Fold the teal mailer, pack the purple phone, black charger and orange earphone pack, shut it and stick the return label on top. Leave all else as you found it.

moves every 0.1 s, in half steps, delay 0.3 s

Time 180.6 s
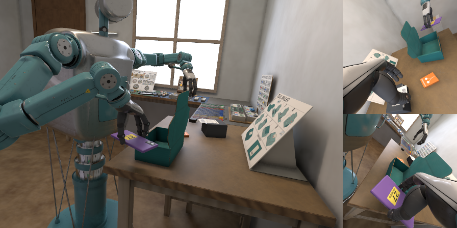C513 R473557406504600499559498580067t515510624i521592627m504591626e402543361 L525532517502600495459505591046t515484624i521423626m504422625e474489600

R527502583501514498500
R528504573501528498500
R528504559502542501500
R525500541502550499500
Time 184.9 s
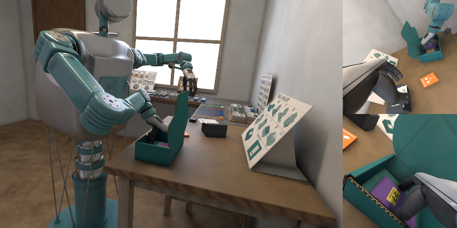C513 R496582443501600495596498471075t514506624i521596627m504595626e455533381 L525532517502600495459505591046t515484624i521423626m504422625e474489600

Ri500500499
Ri500501499
Ri500499499
Ri500503499
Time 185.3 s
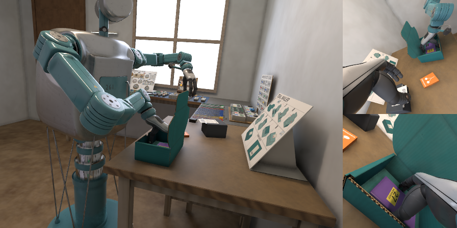C513 R496582443500600495596498471086t515497624i521599626m504597626e455533381 L525532517502600495459505591046t515484624i521423626m504422625e474489600

Ri500500498
hold
hold
hold
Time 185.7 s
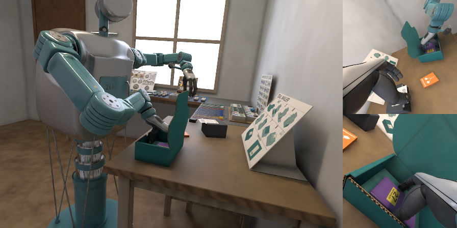C513 R496582443500600495596498471084t515497624i521596627m504597626e455533381 L525532517502600495459505591046t515484624i521423626m504422625e474489600

hold
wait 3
R500478500 Lt500505500i500495500m500495500
R498454501 L501502502t500507500i500493500m500493500
R493438502e517474499 L503506511500504500500
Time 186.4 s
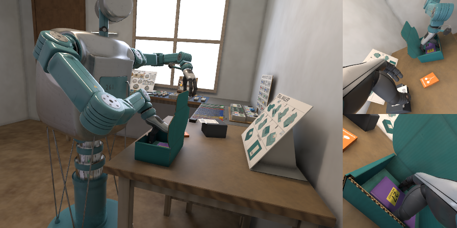C513 R496582443500600495596498471084t515497624i521596625m504597626e455533381 L525532517502600495459505591046t515484624i521423626m504422625e474489600

R489430503e521470500 L506514521500510500500
R483426501500494500500e518470495 L511522531500514500500
R480428496500486500500e514460483 L513526540502518501500
R481454481500470500500e491454453 L512528541502518501500
